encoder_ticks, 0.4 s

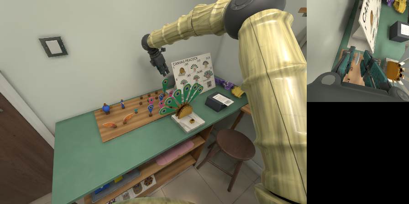R joints 127 4 38 71 -66 -74 107, 936 -77 222, 25 -43 -87, -87 -50 0, 26. Torso joints 497. Base. Head 0 39. Camera 136 0 597, 78 0 -63, 0 -100 0
3494,2096,2481,2860,1303,1203,3271,26,497,0,0,2048,2047,2491

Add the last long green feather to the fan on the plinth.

3491,2096,2474,2872,1300,1216,3281,26,497,0,0,2048,2047,2491
